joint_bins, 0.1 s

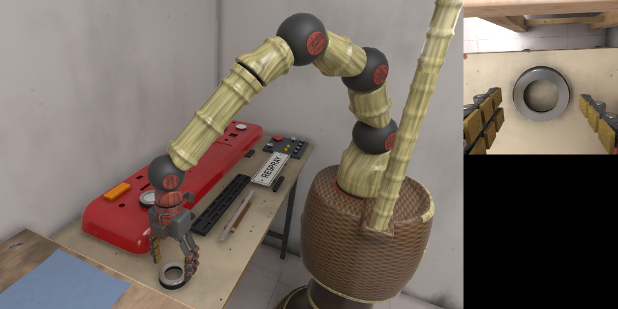R joints -51 29 31 77 0 44 -40, 436 499 848, 0 0 -100, 100 1 0, 92. Torso joints 192. Base. Camera 69 958 1471, 37 -81 -46, -90 -43 3

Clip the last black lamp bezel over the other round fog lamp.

128 129 128 127 128 128 128 178 128 128 128 128
